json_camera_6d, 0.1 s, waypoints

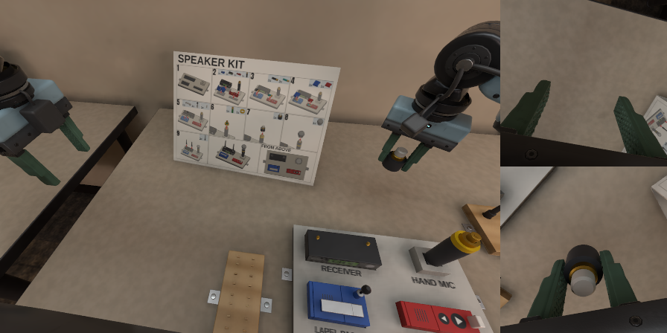R 303 -14 446, 0 65 76, -80 -45 40, 35. L -319 -10 370, 0 66 75, 13 -74 66, 69. Base. Camera 483, 0 -66 -75
{"right": {"position": [0.303, -0.014, 0.446], "rotation": [-0.602, 0.605, -0.521, -0.798, -0.454, 0.395], "gripper": 0.035}, "left": {"position": [-0.319, -0.010, 0.370], "rotation": [-0.992, -0.096, 0.084, 0.128, -0.744, 0.656], "gripper": 0.069}, "base": [0.000, 0.000, 0.000]}

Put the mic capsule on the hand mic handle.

{"right": {"position": [0.324, 0.017, 0.394], "rotation": [-0.284, 0.720, -0.633, -0.959, -0.213, 0.188], "gripper": 0.000}, "left": {"position": [-0.319, -0.010, 0.370], "rotation": [-0.992, -0.097, 0.080, 0.126, -0.747, 0.653], "gripper": 0.069}, "base": [0.000, 0.000, 0.000]}
